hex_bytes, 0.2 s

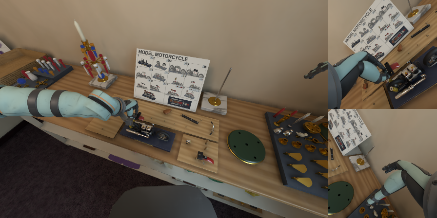R 444 214 253, -1 100 0, -3 0 100, 81, tips 13 -10 103, 18 89 104, 3 90 105. L -126 424 304, 5 100 2, -31 3 -95, 3, tips 13 -28 104, 13 -52 105, 5 -37 53. Base. Head -2 44. Camera 1362, 0 78 62, 100 0 0

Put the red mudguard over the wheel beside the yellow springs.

8007FC7FF80080080000080080080080080080080080080066D82089B800800800FFF800800800800800800800800800800800800800800
